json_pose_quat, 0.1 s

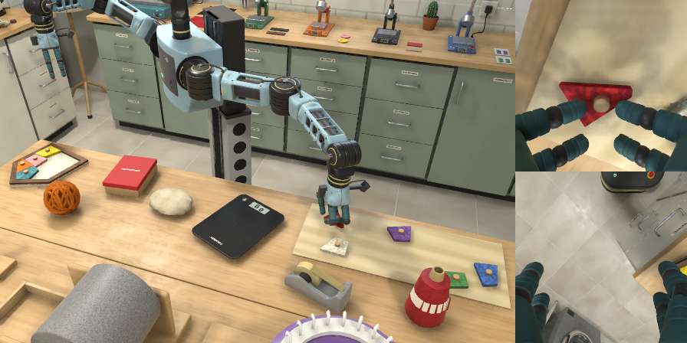R 469 -218 217, 0 0 -100, 0 100 0, 112, tips 19 -66 131, 19 66 131, -19 66 131, -19 -66 131. L -102 739 15, 6 -2 -100, 28 96 0, 22, tips 18 19 109, 19 -19 109, -19 -19 109, -19 20 109. Base. Camera 498 1482 851, -36 -73 -58, -89 45 0
{"right": {"position": [0.469, -0.218, 0.217], "rotation": [0.001, 0.000, -1.000, 0.001], "gripper": 0.112, "thumb": [0.019, -0.066, 0.131], "index": [0.019, 0.066, 0.131], "middle": [-0.019, 0.066, 0.131], "ring": [-0.019, -0.066, 0.131]}, "left": {"position": [-0.102, 0.739, 0.015], "rotation": [0.029, 0.141, 0.990, -0.005], "gripper": 0.022, "thumb": [0.018, 0.019, 0.109], "index": [0.019, -0.019, 0.109], "middle": [-0.019, -0.019, 0.109], "ring": [-0.019, 0.020, 0.109]}, "base": [0.000, 0.000, 0.000]}

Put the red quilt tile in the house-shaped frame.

{"right": {"rotation": [0.001, 0.000, -1.000, 0.000]}, "left": {"position": [-0.102, 0.739, 0.007], "rotation": [0.028, 0.141, 0.990, -0.005], "thumb": [0.018, 0.020, 0.109], "middle": [-0.019, -0.019, 0.108], "ring": [-0.019, 0.019, 0.109]}}
